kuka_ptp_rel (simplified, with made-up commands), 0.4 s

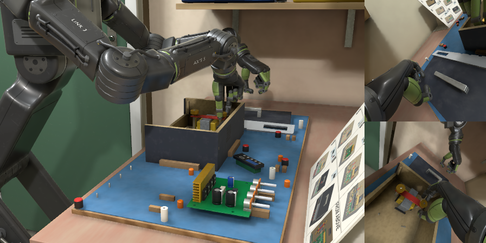R joints 53 24 -61 89 72 -66 -27, 475 -2 90, -1 -1 -100, 20 98 -1, 33, tips 15 23 125, 24 71 126, 6 71 126, -10 41 59, -22 41 54. L joints 34 37 -26 82 66 -59 -29, 582 240 86, 13 -12 -98, -75 63 -17, 11, tips 18 -28 106, 18 -66 108, 6 -43 74, -10 -40 66, -22 -39 60. Torso joints 444. Base. Camera 500 -1087 390, -12 95 -29, 99 12 -1

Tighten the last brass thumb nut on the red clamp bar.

R: PTP_REL {A1 7.50, A2 -10.48, A3 -1.63, A4 -23.14, A5 17.78, A6 -19.28, A7 -46.96}
R: GRIP(3.8)
R: SET_thumb({thumb_x 0.0, thumb_y 11.1, thumb_z 0.1})
R: SET_index({index_x 0.1, index_y -8.8, index_z -0.7})
R: SET_middle({middle_x 0.8, middle_y -11.1, middle_z -0.8})
R: SET_ring({ring_x 0.1, ring_y -0.2, ring_z 4.2})
R: SET_little({little_x 0.8, little_y -1.4, little_z 4.5})
L: PTP_REL {A1 -0.07, A2 0.05, A3 0.01, A4 0.21, A5 -0.08, A6 -0.01, A7 0.15}
L: GRIP(11.4)
